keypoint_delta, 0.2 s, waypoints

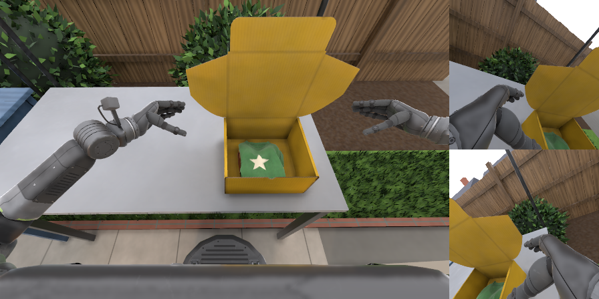R 419 391 390, -90 41 15, 16 0 99, 96, tips 15 -12 123, 21 104 125, 4 106 126, -13 107 122, -28 104 102. L -130 391 386, 90 42 15, 17 0 -99, 96, tips 15 12 123, 21 -106 124, 4 -107 126, -12 -107 121, -28 -104 102. Base. Head 0 54. Camera 631, 0 82 57, 100 0 0

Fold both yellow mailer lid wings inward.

R506509505491486513501485511t500500500i500502499m500500500r500500500l501500500 L493509507509485511499485509t500500500i500500500m500501500l500500500 B500500500 E500499
